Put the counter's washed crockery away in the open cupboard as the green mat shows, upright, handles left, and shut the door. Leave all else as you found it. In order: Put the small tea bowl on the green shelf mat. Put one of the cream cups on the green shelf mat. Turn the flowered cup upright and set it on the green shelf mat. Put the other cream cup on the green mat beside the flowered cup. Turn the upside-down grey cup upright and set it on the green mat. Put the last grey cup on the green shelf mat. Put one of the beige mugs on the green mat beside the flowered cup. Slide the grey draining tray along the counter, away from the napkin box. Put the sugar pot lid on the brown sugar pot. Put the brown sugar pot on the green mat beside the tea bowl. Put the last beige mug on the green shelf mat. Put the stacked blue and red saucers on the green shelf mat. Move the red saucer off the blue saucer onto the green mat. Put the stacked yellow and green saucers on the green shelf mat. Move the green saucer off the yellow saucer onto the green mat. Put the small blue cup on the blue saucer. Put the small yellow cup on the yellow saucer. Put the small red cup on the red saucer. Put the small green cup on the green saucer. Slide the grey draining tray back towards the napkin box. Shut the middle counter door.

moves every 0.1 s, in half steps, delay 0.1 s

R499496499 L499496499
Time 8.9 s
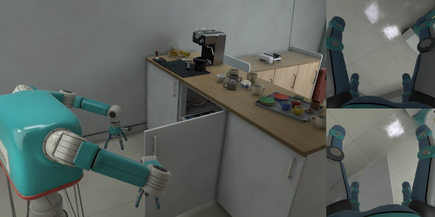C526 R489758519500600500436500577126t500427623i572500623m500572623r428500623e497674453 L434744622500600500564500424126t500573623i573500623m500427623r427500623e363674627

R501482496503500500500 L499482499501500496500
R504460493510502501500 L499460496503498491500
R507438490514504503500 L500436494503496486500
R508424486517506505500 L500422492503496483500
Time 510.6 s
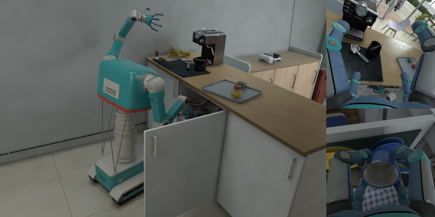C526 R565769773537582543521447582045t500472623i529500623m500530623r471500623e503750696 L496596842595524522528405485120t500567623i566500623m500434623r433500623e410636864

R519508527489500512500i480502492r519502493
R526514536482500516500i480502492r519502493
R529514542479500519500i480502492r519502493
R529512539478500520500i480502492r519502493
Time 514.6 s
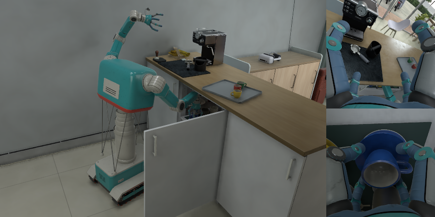C526 R576778788502600502532497595068t500459623i541500623m500541623r459500623e531729729 L496596842595524522528405485120t500567623i566500623m500434623r433500623e410636864

R497492497522500483500
R496492496524498481500
R496488496525498480500
R494484494527500478500
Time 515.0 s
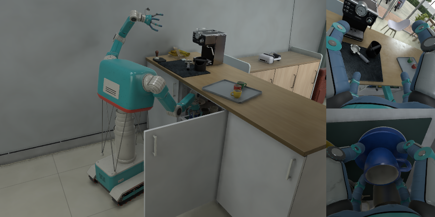C526 R576777788513598516531481593068t500459623i542500624m500541623r459500623e526736722 L496596842595524522528405485120t500567623i566500623m500434623r433500623e410636864

R491480492528502477500
R484478485524500478500
R477478472521500481500
R468478461518500484500
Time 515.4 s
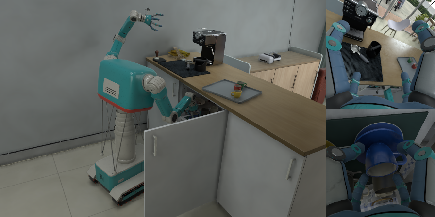C526 R574773787528590534526459587068t500459623i542500624m500541623r459500623e518743712 L496596842595524522528405485120t500567623i566500623m500434623r433500623e410636864

R461480454514500488500
R462484455510500493500
R468490464508500494500
R478494476
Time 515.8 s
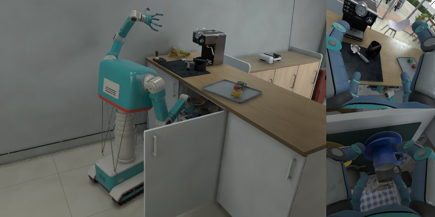C526 R567769778536583543522447582068t500459623i542500624m500541623r459500623e507749700 L496596842595524522528405485120t500567623i566500623m500434623r433500623e410636864

R491496489
hold
hold
hold
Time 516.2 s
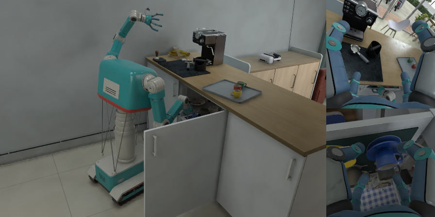C526 R565769775538581545521445581068t500459623i542500624m500541623r459500623e504750696 L496596842595524522528405485120t500567623i566500623m500434623r433500623e410636864

B496500498
B486500493
B473500487
B461500482
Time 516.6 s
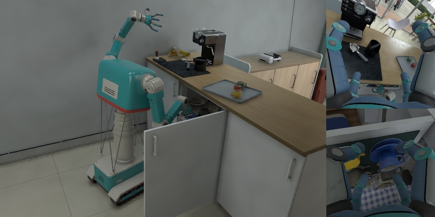C526 R563769771538581544522446581068t500459623i542500624m500541623r459500623e502750694 L495596839595524520528405484120t500567623i566500623m500434623r433500623e409636863

B451500477
B444500471
R500496497 L499496496 B439499467
B436499464
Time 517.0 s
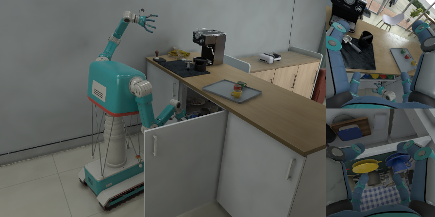C526 R548769749541581542527446579068t500459623i542500624m500541623r459500623e484750678 L484596821596524515527405483120t500567623i566500623m500434623r433500623e401636851

B437498461
R499498499 B441498460
B448498459
B457498461
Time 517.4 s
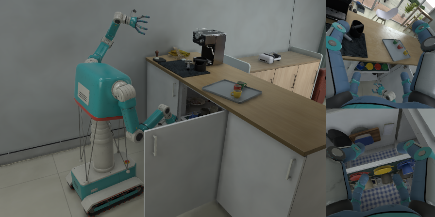C526 R528769725543581539532446578068t500459623i542500624m500541623r459500623e460750658 L469596801597524509525405481120t500567623i566500623m500434623r433500623e389636837

B469497464
B481497470
hold
R501500501
